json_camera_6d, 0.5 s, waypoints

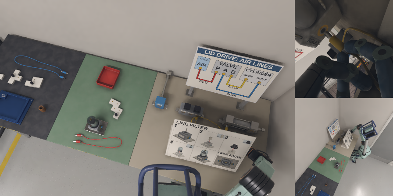R 482 209 1381, -54 -54 65, -72 69 -2, 16, tips 0 28 101, 11 3 144, -7 3 143. Base. Camera 1408, 0 -38 -92
{"arm": {"position": [0.482, 0.209, 1.381], "rotation": [0.433, 0.479, 0.764, -0.723, 0.690, -0.023], "gripper": 0.016, "thumb": [0.000, 0.028, 0.101], "index": [0.011, 0.003, 0.144], "middle": [-0.007, 0.003, 0.143]}, "base": [0.000, 0.000, 0.000]}

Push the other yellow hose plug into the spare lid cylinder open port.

{"arm": {"position": [0.484, 0.205, 1.382], "rotation": [0.432, 0.473, 0.768, -0.725, 0.689, -0.017], "gripper": 0.014, "thumb": [0.000, 0.028, 0.101], "index": [-0.007, 0.000, 0.135], "middle": [0.009, 0.001, 0.133]}, "base": [0.000, 0.000, 0.000]}
